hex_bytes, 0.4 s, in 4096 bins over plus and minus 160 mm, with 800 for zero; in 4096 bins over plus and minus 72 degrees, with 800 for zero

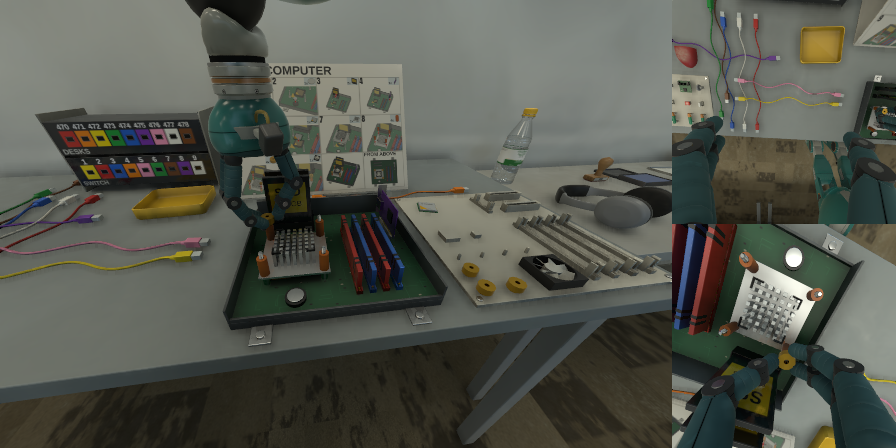R -97 163 279, 0 100 1, -82 1 -57, 9, tips 0 -13 145, 12 13 146, -12 13 146. L -425 -78 259, -1 100 0, 99 1 14, 126, tips 0 75 145, 12 -74 147, -12 -74 147. Base. Head -8 33. Camera 235, 0 54 84, 100 0 0

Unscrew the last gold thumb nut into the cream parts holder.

8088027FD801803B47DB880078A81F800863813800864813800800800800800800000800800800800800800800800800800800800800800
